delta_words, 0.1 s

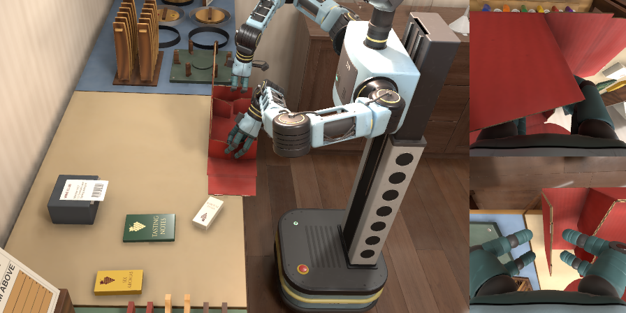R 55 909 1413, -13 99 10, -1 10 -99, 37, tips 19 -27 112, 19 26 112, -19 26 112, -19 -26 112. L 42 948 1110, -48 83 -29, 11 -27 -96, 0, tips 18 9 129, 19 -5 127, -19 -1 124, -19 11 129. Base. Camera 1803, 3 66 75, 100 -5 0

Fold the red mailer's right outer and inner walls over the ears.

R right 23 up 23 near 2 tipnear 13 cw 3 tipright 2 open 49t500469519i500531519m500531519r500469519 L left 2 down 4 tipaway 0t500492497i500513493m500506499r500482490 B500500500
